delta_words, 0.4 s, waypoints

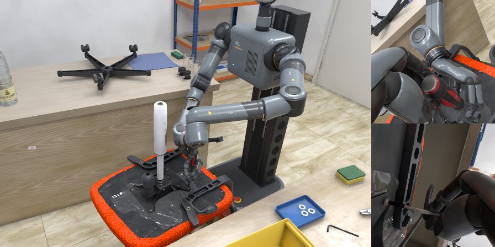R 38 891 962, -31 51 -80, 93 0 -37, 0, tips 16 44 122, 24 53 125, 6 51 124, -13 48 121. L 40 758 951, 0 100 9, 29 9 -95, 10, tips 12 -36 121, 25 -65 124, 6 -61 122, -14 -43 57. Camera 1584, 2 54 84, 100 -3 0

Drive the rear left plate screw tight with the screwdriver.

R left 3 tipaway 0t502510496i499489496m500497498r500497499 L left 1 up 1 away 1 tipaway 1 cw 44 tipleft 3 close 9t506497500i500503499m500500500r500500502
